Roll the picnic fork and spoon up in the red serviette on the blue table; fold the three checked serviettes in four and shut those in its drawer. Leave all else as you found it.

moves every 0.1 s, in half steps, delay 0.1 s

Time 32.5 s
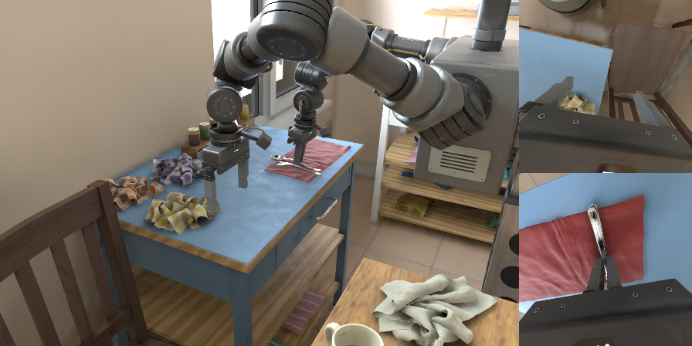C525 R530649588488599506445499416007e579556621 L481616469500600500448500414110e512517423

R502504500500500500508
R500502500
hold
hold
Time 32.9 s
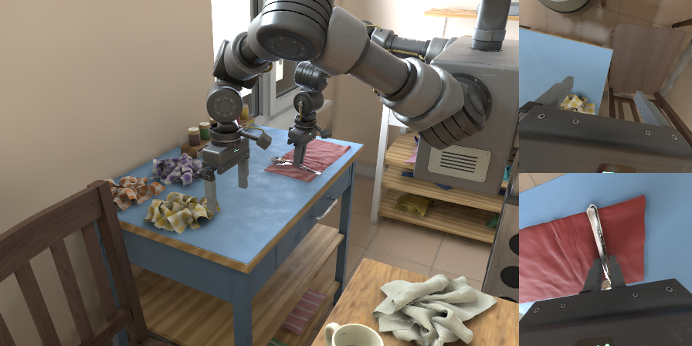C525 R530650588488599506445499416015e579556621 L481616469500600500448500414110e512517423

R502500500500500500505
hold
R500500500500500500505
hold
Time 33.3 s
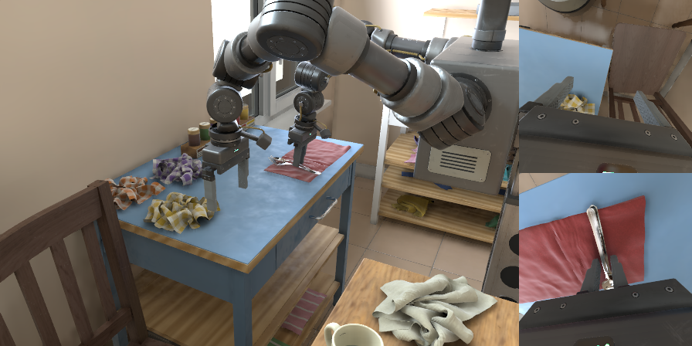C525 R530650588488599506445499416020e579556621 L481616469500600500448500414110e512517423

R500500500500500500505
hold
hold
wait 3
R502486500
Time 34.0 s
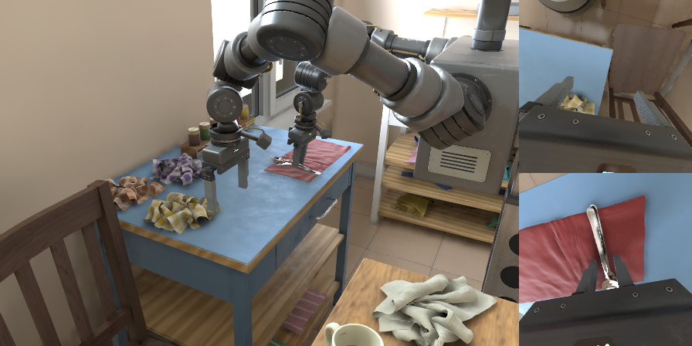C525 R530650588488599506445499416030e579556621 L481616469500600500448500414110e512517423

R502474500
R502468500502502502500
R499470496500502500518
R482484476497500492500
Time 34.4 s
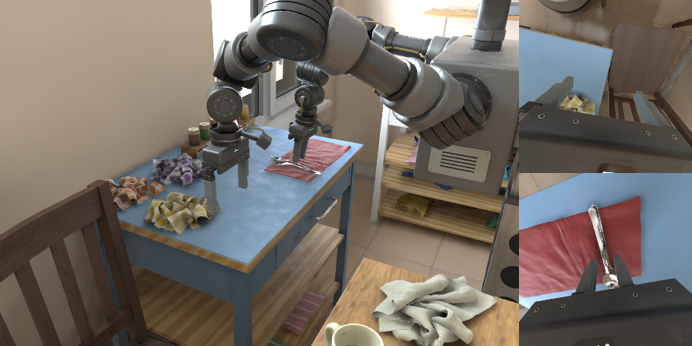C525 R530645588488599507445499417030e579553621 L481616469500600500448500414110e512517423

R465498457494500487500
R455504444492500485500e454504428
R457504446492498485500e457492422
R473502468495498491500e473490445
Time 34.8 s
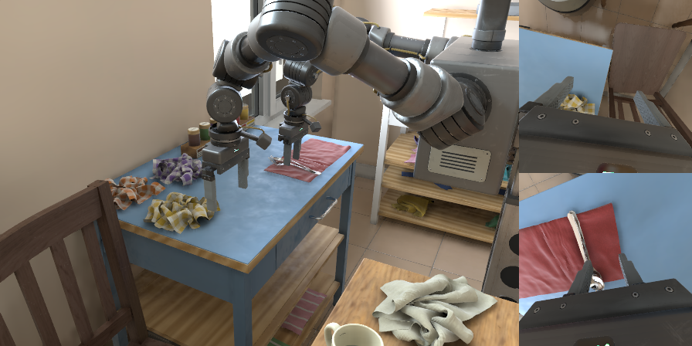C525 R523644578497600502445500417048e573553612 L481616469500600500448500414110e512517423

hold
hold
R502500502
R500502500500500500493
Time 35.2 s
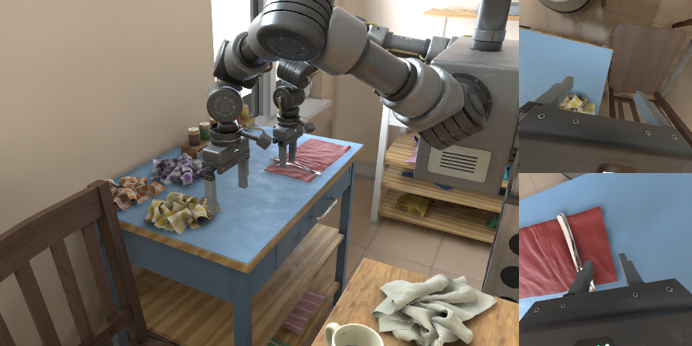C525 R521644576500600500445500416048e570551605 L481616469500600500448500414110e512517423

R496516501502500500500
R494532501504500497500
R494540503506500497493
R494538503506500497500
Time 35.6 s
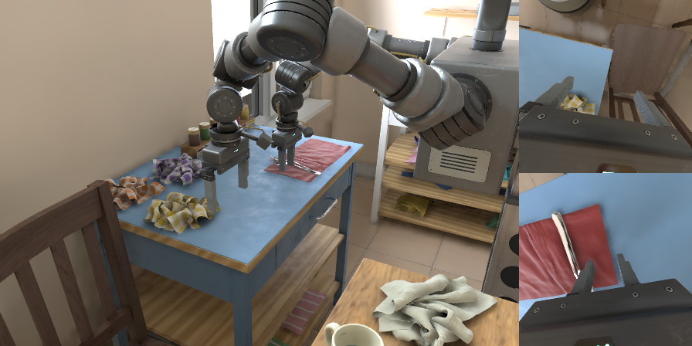C525 R520649576501600502445502416035e568554603 L481616469500600500448500414110e512517423

R496522503
hold
hold
R500500500
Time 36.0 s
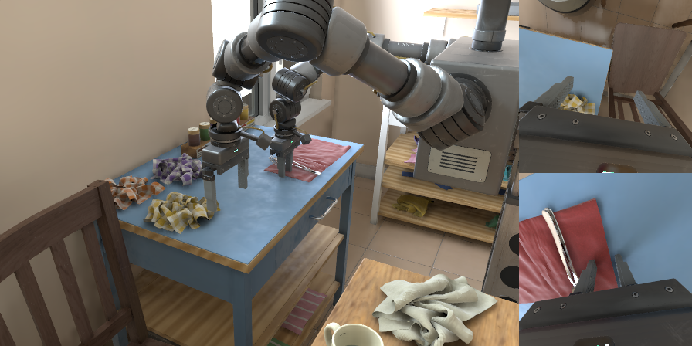C525 R519653576502600504445505416034e567557600 L481616469500600500448500414110e512517423

hold
hold
hold
R500502500
R500504500
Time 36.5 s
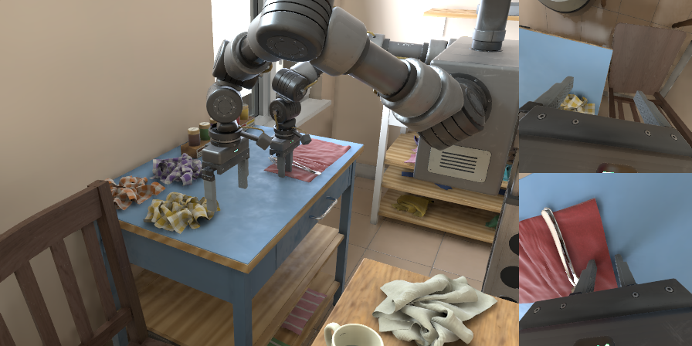C525 R519653576502600504445504416034e567558600 L481616469500600500448500414110e512517423

R500506500
R500506500502500498500
R500506500
hold
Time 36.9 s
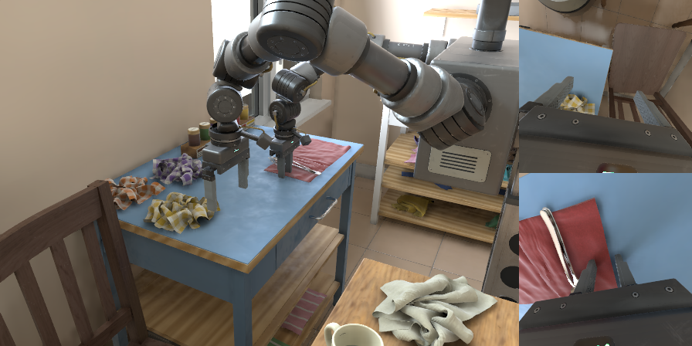C525 R519654576502600504445505416034e566558599 L481616469500600500448500414110e512517423

R500506500500500500496
R500504502
R503504504502500500495
R503504506
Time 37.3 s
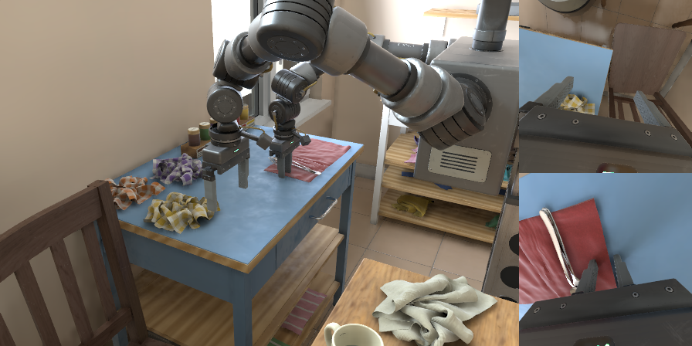C525 R519654576503600504445505416031e566558599 L481616469500600500448500414110e512517423

R505504507500500498495
hold
R503504508502500500496
R503506508
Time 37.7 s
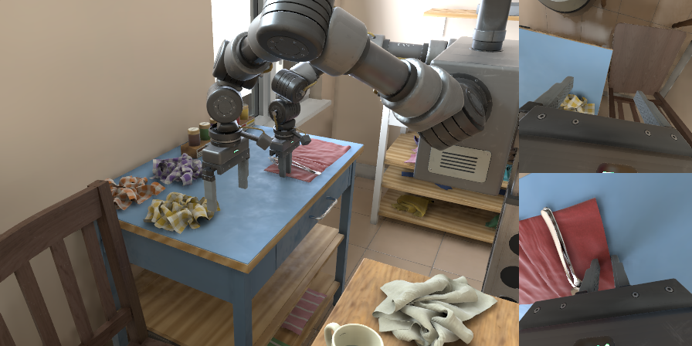C525 R519654577503600504446505416023e567558600 L481616469500600500448500414110e512517423

R503504506502500500496
R503504508
R503504506500500500493
R505506507500500500493
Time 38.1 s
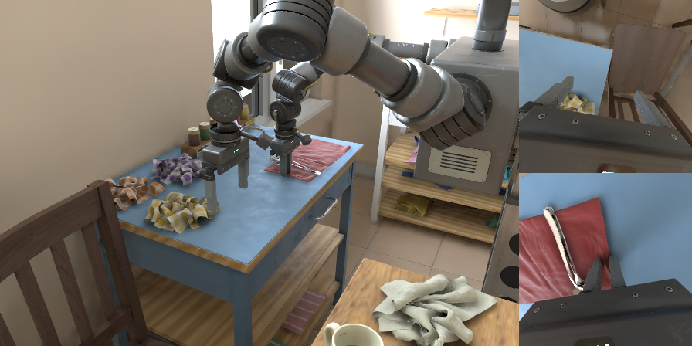C525 R520654577503600505446505416015e567558600 L481616469500600500448500414110e512517423

R505506507
R503504508500500498495
hold
hold
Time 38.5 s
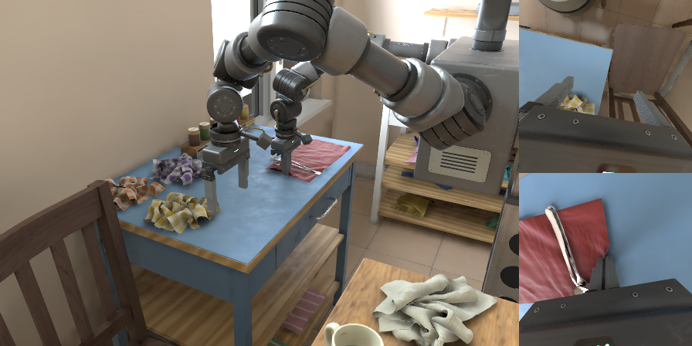C525 R520654578503600504446505416002e567558601 L481616469500600500448500414110e512517423

hold
hold
R503506504
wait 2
R500496502498500502500
R503490504496500503500
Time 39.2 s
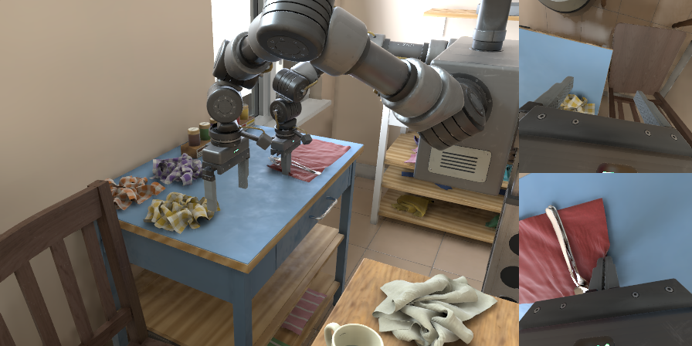C525 R520654578503600504446505416002e567558601 L481616469500600500448500414110e512517423

R503486506494500503500
R503482504495500505500
R505480505491500505500
R508480511487500508500
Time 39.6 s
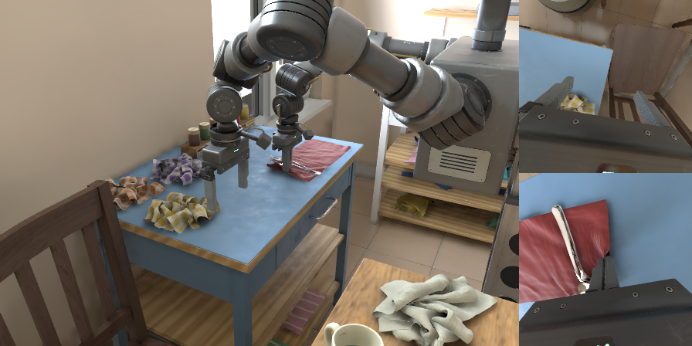C525 R521650579500600500446500416002e569556606 L481616469500600500448500414110e512517423

R508480515485500508500
R508480515485500508500
R508484515487500506500
R508488515489500506500
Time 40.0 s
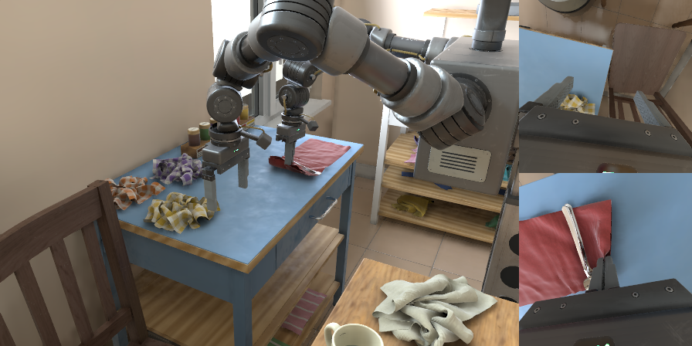C525 R522647582494599491446489417002e576554616 L481616469500600500448500414110e512517423

R508492513489500506500
R510492513489500506500
R510492515489500508500
R510494515489500508500
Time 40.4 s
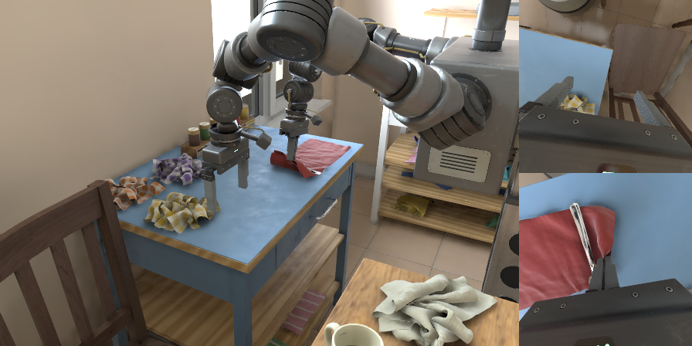C525 R524644585489598482447479418002e582555625 L481616469500600500448500414110e512517423

R511496517487500506500
R511500517487500506500
R511502517487500508500
R511502517487500508500
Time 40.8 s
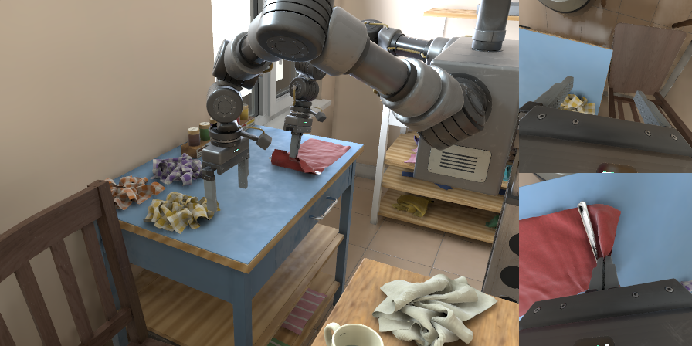C525 R527644588484595473448469420002e589557633 L481616469500600500448500414110e512517423

R511500517485500508500
R510500515487500508500
R505500509493500505500
hold
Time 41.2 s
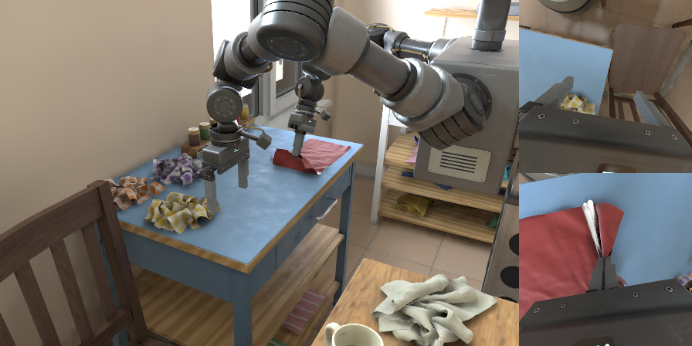C525 R529644591479591465450460424002e597560640 L481616469500600500448500414110e512517423

R500500500
hold
hold
hold
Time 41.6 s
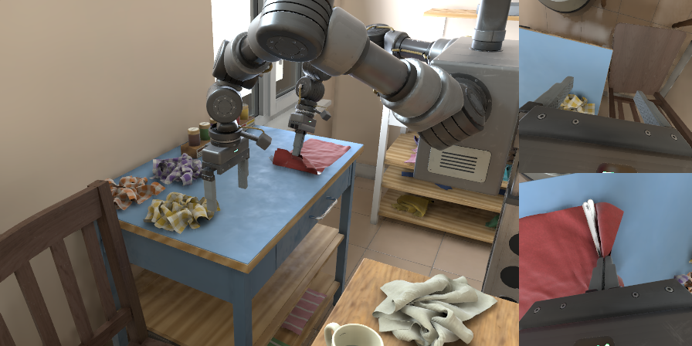C525 R529644592479591464450459424002e598561641 L481616469500600500448500414110e512517423

hold
R503502506492500503500
R508504513485500506500
R511506517483500509500
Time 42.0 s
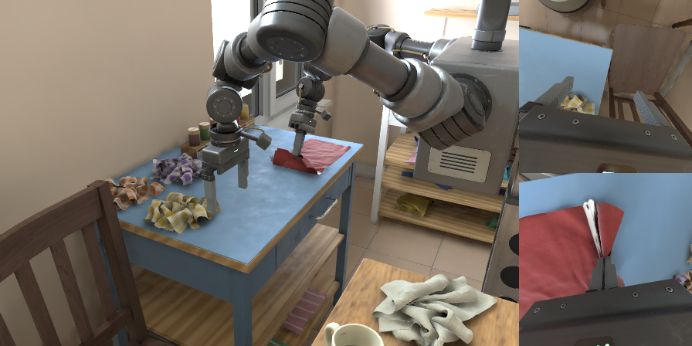C525 R529644592478590463451457425002e599562642 L481616469500600500448500414110e512517423

R509504517483500509500
R508502515485500508500
R508502515485500508500
R508506515487500508500
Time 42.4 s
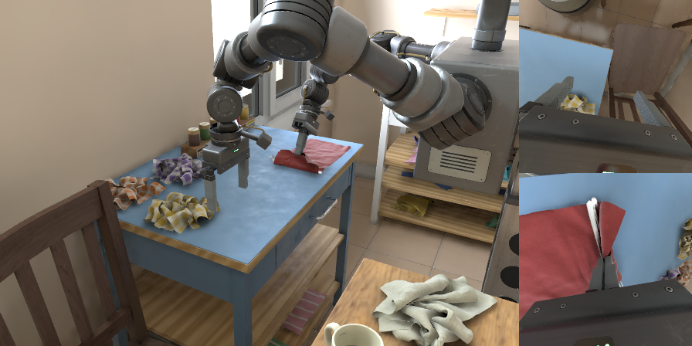C525 R531645596472583451454444431002e607567647 L481616469500600500448500414110e512517423

R508508515489500508500
R508506513491500505500
R508508513491502505500
R508506513491502505500
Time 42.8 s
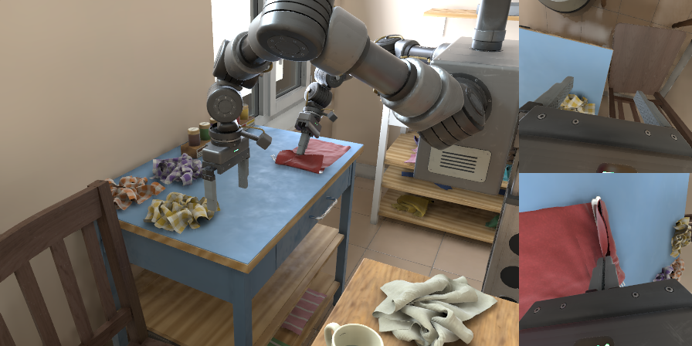C525 R533646599468577445457436436002e613571650 L481616469500600500448500414110e512517423

R508508511491500505500
R506506513491500505500
R508506511491500505500
R505504507
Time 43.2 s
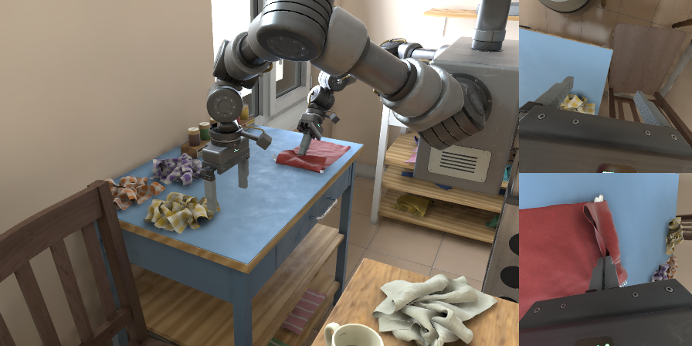C525 R534648602465572440459431441002e617574652 L481616469500600500448500414110e512517423

hold
hold
hold
hold
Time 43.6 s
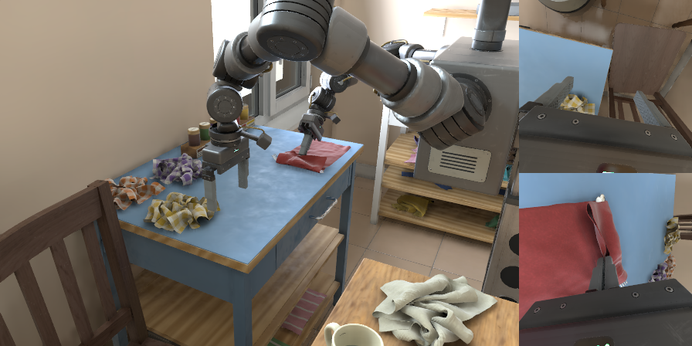C525 R535648602464571439460429442002e619576652 L481616469500600500448500414110e512517423

R503502506
R505504509
R506506511500498500500
R506506511
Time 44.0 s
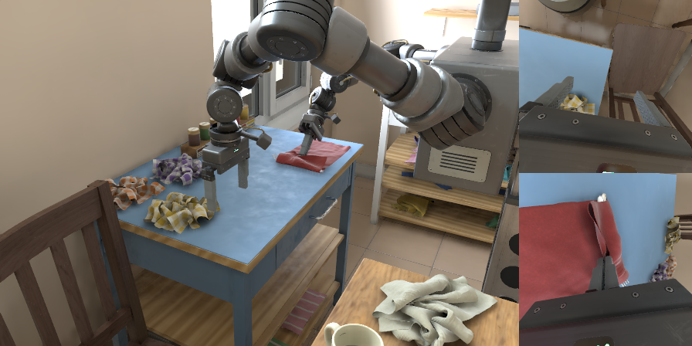C525 R535649603464571439460429442002e620576652 L481616469500600500448500414110e512517423

R506504511
R506504511
R506504511
R506504511
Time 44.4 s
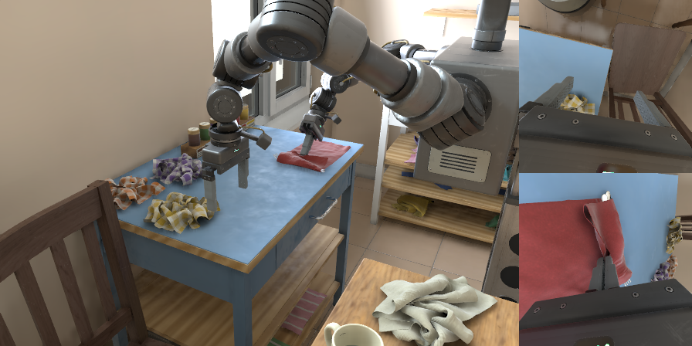C525 R536650606465571439460429441002e620576653 L481616469500600500448500414110e512517423

R505504509
R507504509
R507504509
R505504507
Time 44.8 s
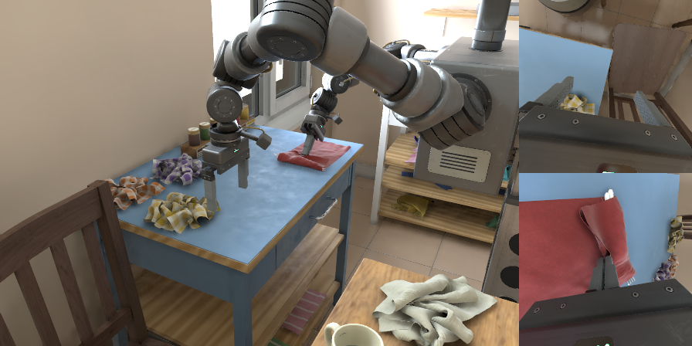C525 R538651608465571439460429441002e622576653 L481616469500600500448500414110e512517423

R503502504
hold
hold
R500500500
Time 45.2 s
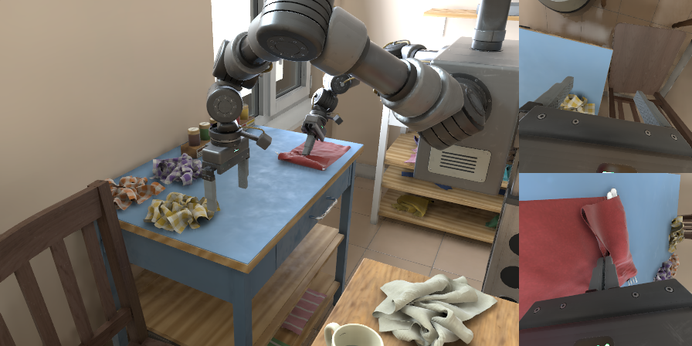C525 R538651609465571439460429441002e622576653 L481616469500600500448500414110e512517423

R500500500500500500512
hold
R500498498e496492501
R500502500
R500502500500500498500
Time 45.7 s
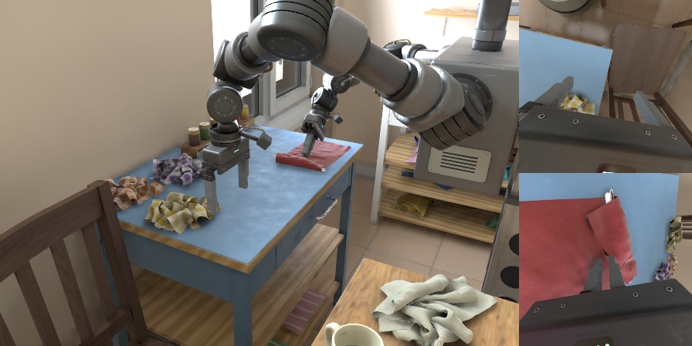C525 R538651609465570439461429441013e622575653 L481616469500600500448500414110e512517423

hold
R500500500
R503498506
R508494511
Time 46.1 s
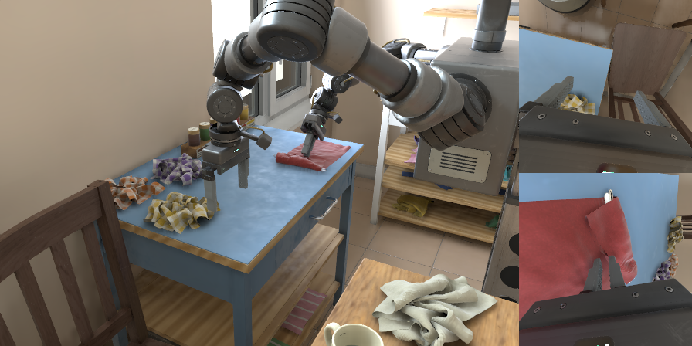C525 R538650609465570438460429442013e622575653 L481616469500600500448500414110e512517423

R508492515
R508490513
R508492513
R510490513502500498536
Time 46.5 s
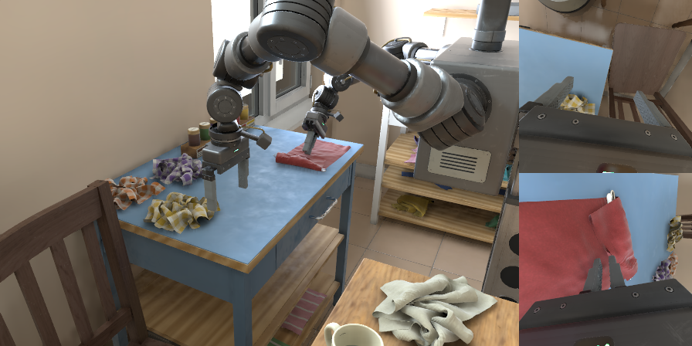C525 R539649611465571438460429442014e623574654 L481616469500600500448500414110e512517423

R513478506511500494500
R516466498521500489500
R517460495526500484500
R517460495528500484500
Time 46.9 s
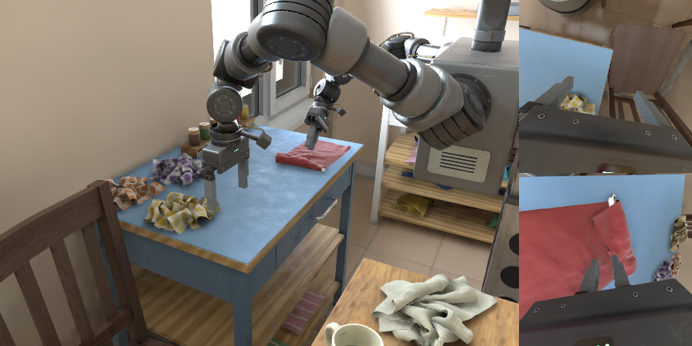C525 R542645613468577444457436437030e624568655 L481616469500600500448500414110e512517423

R517460495528500484500
R517464495526500486500
R512476496517500491500
hold
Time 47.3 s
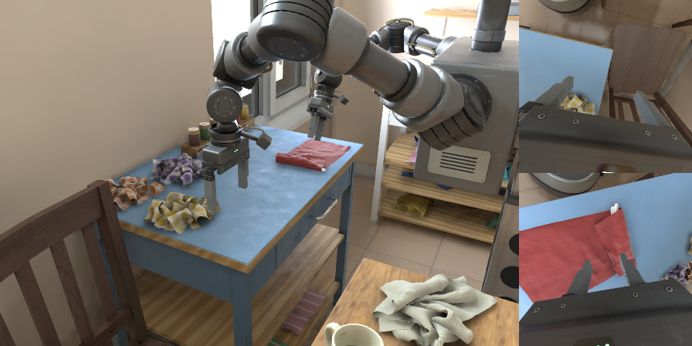C525 R546636612477589461451455426050e620556653 L481616469500600500448500414110e512517423

R502500500500498498500
hold
hold
hold
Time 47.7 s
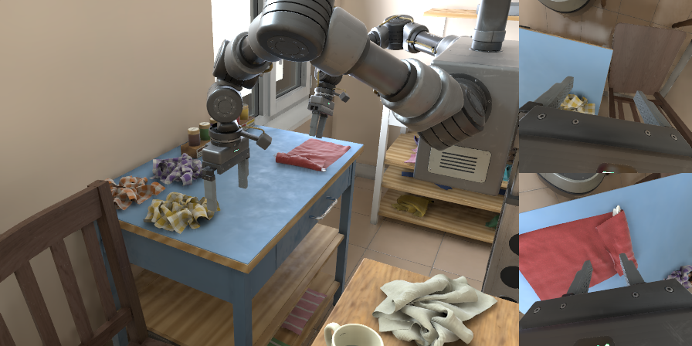C525 R547635612479591463450458424050e619555652 L481616469500600500448500414110e512517423

R500494500e500490500 L500494500e500494500
R500486500e500480500 L500484500e500484500
R500474500e500472500 L500474500e500474500
R500464500e500466500 L502466500e500466500
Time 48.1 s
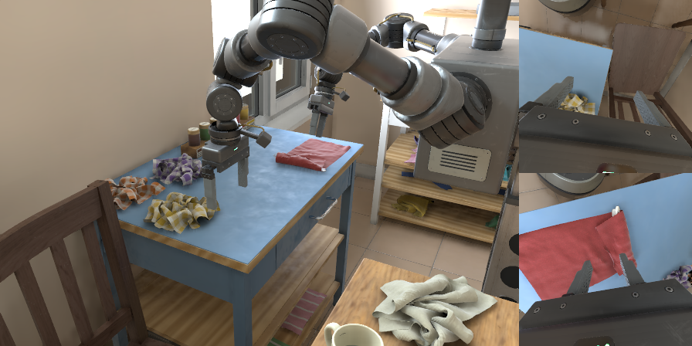C525 R547634612479591463450458424050e619553652 L481615469500600500448500414110e512515423

R500454500e502460500 L502456500e502458500
R500450500e502456500 L500450500e504454499
R500456500e500458500 L500454500e502458500
R500460500e500460500 L500460500e500462500
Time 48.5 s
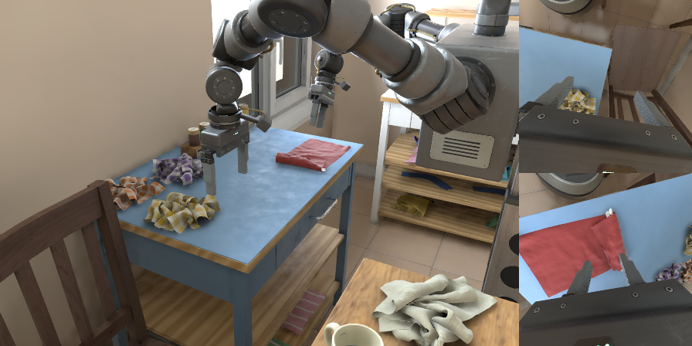C525 R546624612479591463450458424050e619544652 L481605469500600500448500414110e512507423

R500464500e500464500 L500464500e498464500
R500462500e500462500 L500464500e498462500
R500460500e500460500 L500460500e500458500
R500458500e500458500 L502456500e500458500
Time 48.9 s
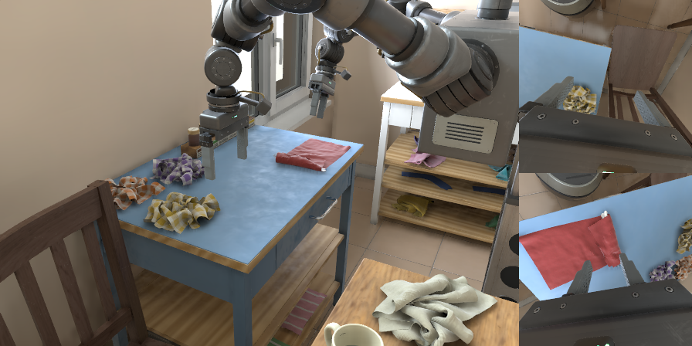C525 R546617612479591463450458424050e619536652 L481598469500600500448500414110e512498423

R502460500e500458500 L502458500e500458500
R502458500e500458500 L500458500e500458500
R500456500e502458500 L500458500e500458500
R500460500e500460500 L500460500e500460500
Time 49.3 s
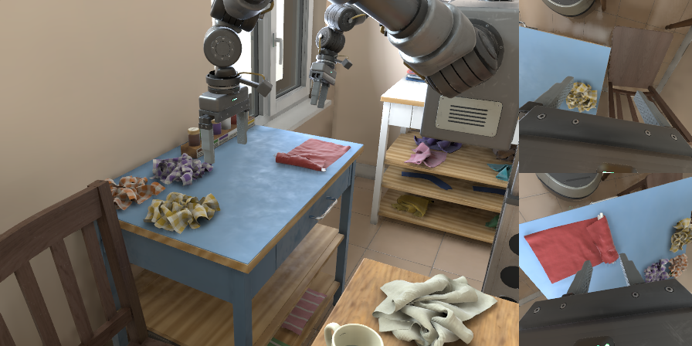C525 R547607612479591463450458424050e619527652 L481588469500600500448500414110e512489423

R500460500e500460500 L500460500e500460500
R500462500e500462500 L500462500e498462500
R500458500e500458500 L500458500e500458500
R500460500e500458500 L500460500e500458500
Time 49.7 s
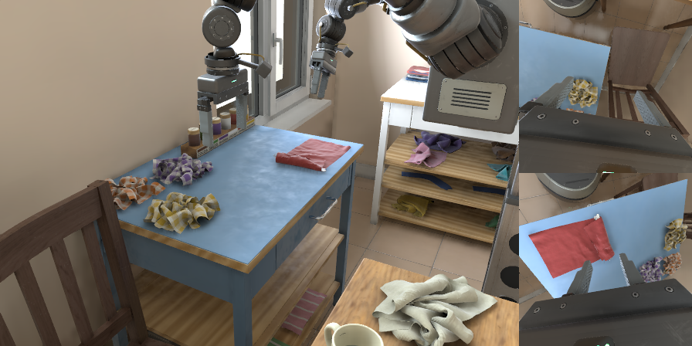C525 R546598612479591463450458424050e619518652 L481579469500600500448500414110e512481423

R500458500e500458500 L500460500e500458500
R500460500e500460500 L502458500e500460500
R500460500e500460500 L500460500e500460500
R500462500e500462500 L500462500e500462500
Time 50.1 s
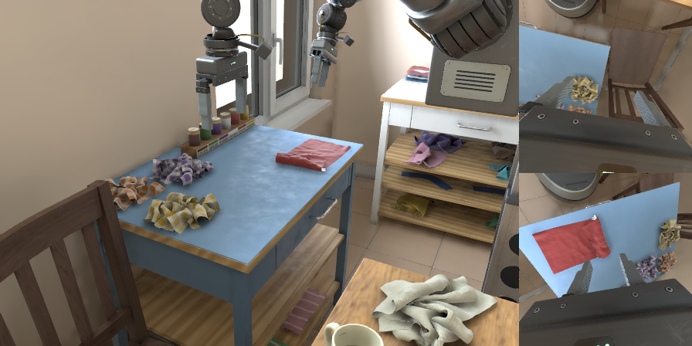C525 R546590612479591463450458424050e619509652 L481571469500600500448500414110e512472423

R500466500e500464500 L500466500e498464500
R500474500e500468500 L500474500e496468501
R500486500 L500486500e496480501
R500496500
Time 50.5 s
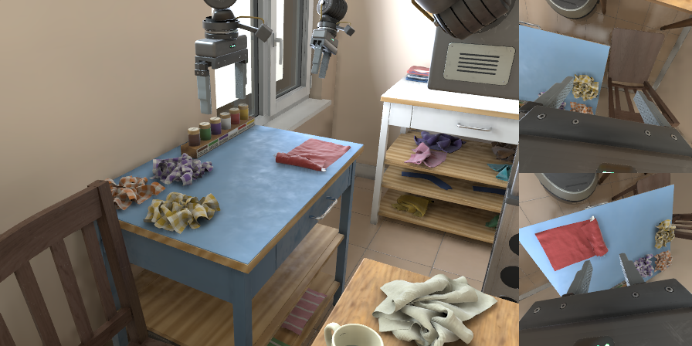C525 R546582612479591463450458424050e619501652 L481563469500600500448500414110e512464423

hold
hold
hold
hold
